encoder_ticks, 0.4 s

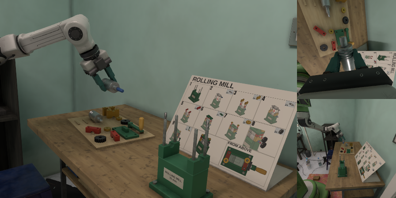R joints -7 63 83 124 -49 -86 56, 560 -398 230, 19 -50 -84, 21 -82 54, 41. Torso joints 503. Base. Camera -355 -210 393, 91 -35 -23, -35 -94 4
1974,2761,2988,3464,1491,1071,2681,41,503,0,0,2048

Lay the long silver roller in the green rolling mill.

2177,2763,2936,3514,1533,932,2484,1,503,0,0,2048
